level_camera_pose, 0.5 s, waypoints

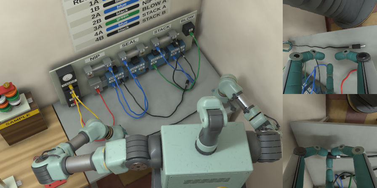R 381 1733 974, 0 99 16, -100 0 0, 13, tips 0 -14 130, 12 4 131, -15 7 131. L -72 1668 739, 55 82 15, -52 48 -71, 29, tips 0 22 132, 20 -12 133, -20 -11 133. Base. Camera 1761, -1 86 51, 100 1 0
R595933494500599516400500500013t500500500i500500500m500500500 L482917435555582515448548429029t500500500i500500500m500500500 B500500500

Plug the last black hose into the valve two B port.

R580911497489598514404494472000t500501499i489502494m511494493 L497900448577536552493586450030t500500501
